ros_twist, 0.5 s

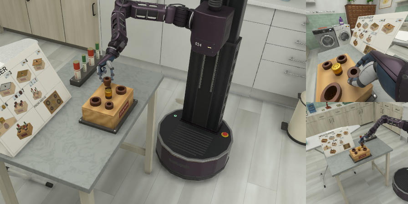R 602 -284 135, 48 52 -71, 73 -68 0, 21, tips 14 14 105, 13 57 105, 6 38 53, -9 35 47, -18 35 43. Base. Camera 1599 446 996, -70 -34 -63, -47 88 5

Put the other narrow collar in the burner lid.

twist: {linear: {x: 0.003, y: 0.008, z: -0.004}, angular: {x: 0.00, y: 0.00, z: 0.01}}
gripper: {position: 0.006}
thumb: {thumb_x: 0.000, thumb_y: 0.000, thumb_z: 0.000}
index: {index_x: 0.000, index_y: 0.000, index_z: 0.000}
middle: {middle_x: 0.000, middle_y: 0.000, middle_z: 0.000}
ring: {ring_x: 0.000, ring_y: 0.000, ring_z: 0.000}
little: {little_x: 0.000, little_y: 0.000, little_z: 0.000}
cmd_vel: {linear: {x: 0.000, y: 0.000}, angular: {z: 0.000}}
